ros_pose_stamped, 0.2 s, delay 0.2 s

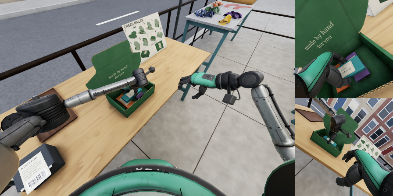R 435 -192 169, 17 20 -97, 61 75 26, 63, tips 15 8 124, 24 86 125, 6 86 126, -10 41 66, -22 39 59. L 521 97 56, 0 0 -100, -65 -76 0, 47, tips 15 -15 125, 24 -77 126, 6 -77 125, -10 -42 56, -22 -42 51. Base. Head 0 49. Camera 113 0 551, 60 0 -80, 0 -100 0
right_pose: {position: {x: 0.4347, y: -0.1923, z: 0.1687}, orientation: {x: 0.330, y: 0.935, z: 0.122, w: 0.047}}
right_gripper: {position: 0.0633}
right_thumb: {thumb_x: 0.0151, thumb_y: 0.0077, thumb_z: 0.1243}
right_index: {index_x: 0.0236, index_y: 0.0859, index_z: 0.1252}
right_middle: {middle_x: 0.0058, middle_y: 0.0860, middle_z: 0.1256}
right_ring: {ring_x: -0.0098, ring_y: 0.0406, ring_z: 0.0658}
right_little: {little_x: -0.0216, little_y: 0.0391, little_z: 0.0594}
left_pose: {position: {x: 0.5208, y: 0.0966, z: 0.0558}, orientation: {x: 0.937, y: -0.349, z: 0.000, w: 0.002}}
left_gripper: {position: 0.0470}
left_thumb: {thumb_x: 0.0152, thumb_y: -0.0149, thumb_z: 0.1245}
left_index: {index_x: 0.0240, index_y: -0.0767, index_z: 0.1255}
left_middle: {middle_x: 0.0060, middle_y: -0.0772, middle_z: 0.1255}
left_ring: {ring_x: -0.0103, ring_y: -0.0421, ring_z: 0.0560}
left_little: {little_x: -0.0218, little_y: -0.0417, little_z: 0.0507}
base: {forward: 0.0000, left: 0.0000, turn_left: 0.000}
head: {pan: -0.002, tilt: 0.849}

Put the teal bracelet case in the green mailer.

right_pose: {position: {x: 0.4345, y: -0.1925, z: 0.1690}, orientation: {x: 0.330, y: 0.935, z: 0.122, w: 0.048}}
right_thumb: {thumb_x: 0.0148, thumb_y: 0.0081, thumb_z: 0.1244}
right_index: {index_x: 0.0237, index_y: 0.0851, index_z: 0.1256}
right_middle: {middle_x: 0.0058, middle_y: 0.0853, middle_z: 0.1256}
right_little: {little_x: -0.0214, little_y: 0.0391, little_z: 0.0595}
left_pose: {position: {x: 0.5201, y: 0.0979, z: 0.0427}, orientation: {x: 0.937, y: -0.349, z: 0.003, w: 0.003}}
left_gripper: {position: 0.0325}
left_thumb: {thumb_x: 0.0153, thumb_y: -0.0262, thumb_z: 0.1233}
left_index: {index_x: 0.0228, index_y: -0.0714, index_z: 0.1252}
left_middle: {middle_x: 0.0059, middle_y: -0.0715, middle_z: 0.1242}
left_ring: {ring_x: -0.0105, ring_y: -0.0423, ring_z: 0.0558}
left_little: {little_x: -0.0212, little_y: -0.0413, little_z: 0.0515}
base: {forward: 0.0000, left: 0.0001, turn_left: 0.000}
